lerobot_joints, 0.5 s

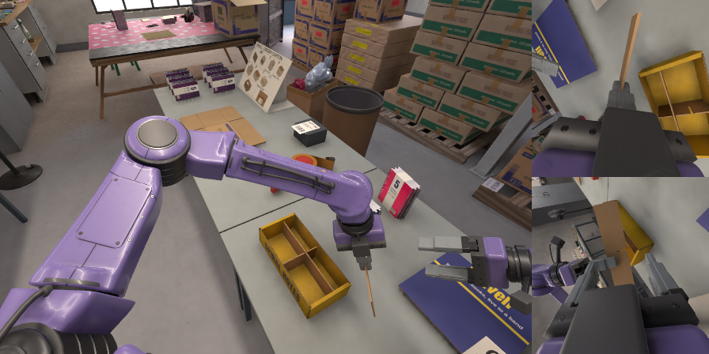R joints 89 60 78 92 -10 -66 22, 531 -158 203, 0 87 -50, 0 -50 -87, 78. L joints 106 22 68 97 -51 -61 -81, 481 -39 173, 1 -37 -93, -30 88 -36, 2. Torso joints 757. Base. Head 26 43. Camera 125 36 699, 66 32 -68, 44 -90 0
{"right_j1.pos": 89.3, "right_j2.pos": 60.3, "right_j3.pos": 77.5, "right_j4.pos": 91.9, "right_j5.pos": -10.4, "right_j6.pos": -65.8, "right_j7.pos": 22.0, "right_grip.pos": 83, "left_j1.pos": 105.8, "left_j2.pos": 22.3, "left_j3.pos": 68.1, "left_j4.pos": 96.7, "left_j5.pos": -51.1, "left_j6.pos": -61.5, "left_j7.pos": -80.7, "left_grip.pos": 2, "t1.pos": 756.8, "forward.pos": 0.0, "left.pos": 0.0, "turn_left.pos": 0.0, "pan.pos": 26.1, "tilt.pos": 42.6}

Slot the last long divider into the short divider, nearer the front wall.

{"right_j1.pos": 89.2, "right_j2.pos": 60.3, "right_j3.pos": 77.5, "right_j4.pos": 91.7, "right_j5.pos": -10.3, "right_j6.pos": -65.9, "right_j7.pos": 21.9, "right_grip.pos": 83, "left_j1.pos": 118.9, "left_j2.pos": 24.3, "left_j3.pos": 50.1, "left_j4.pos": 104.0, "left_j5.pos": -48.0, "left_j6.pos": -67.3, "left_j7.pos": -40.6, "left_grip.pos": 3, "t1.pos": 757.9, "forward.pos": 0.0, "left.pos": 0.0, "turn_left.pos": 0.0, "pan.pos": 26.1, "tilt.pos": 42.6}
